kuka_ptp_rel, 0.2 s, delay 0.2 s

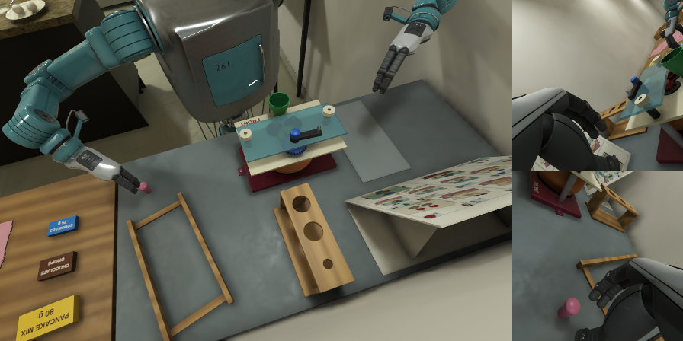R joints 132 129 -112 130 94 -73 -27, 297 -438 75, 0 0 -100, 87 50 0, 40, tips 15 19 125, 23 74 126, 7 74 125. L joints 111 76 -100 109 143 -39 -57, 496 222 201, 22 -45 -87, -37 79 -50, 36, tips 16 -21 125, 23 -72 125, 7 -72 125. Torso joints 261. Base. Camera 741 -244 603, -46 20 -87, 52 85 -8

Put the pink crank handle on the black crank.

R: PTP_REL {A1 0.35, A2 0.50, A3 -4.82, A4 0.87, A5 -3.59, A6 3.02, A7 0.61}
R: GRIP(40.0)
L: PTP_REL {A1 -0.17, A2 -0.04, A3 -0.05, A4 -0.03, A5 0.05, A6 0.11, A7 -0.18}
L: GRIP(36.1)
SET_torso({t1 1.0})
